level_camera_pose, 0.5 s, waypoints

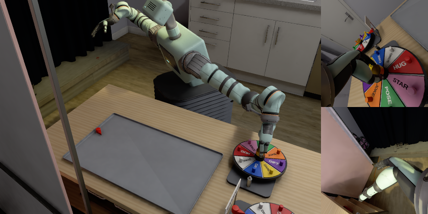R -368 670 1642, -27 42 -87, -84 34 42, 81, tips 13 -10 103, 18 89 104, 3 90 105. L 359 802 805, 0 100 1, 21 -1 98, 16, tips 14 -20 104, 13 -60 105, 5 -37 57. Base. Camera 881, -1 59 81, 100 2 0
R408668660473542413416534542081t500500500i500500500m500500500 L590701451500600501521499598016t500500500i500500500m500500500 B500500500

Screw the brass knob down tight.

L590701451499600500590501544017t500501500i500498500
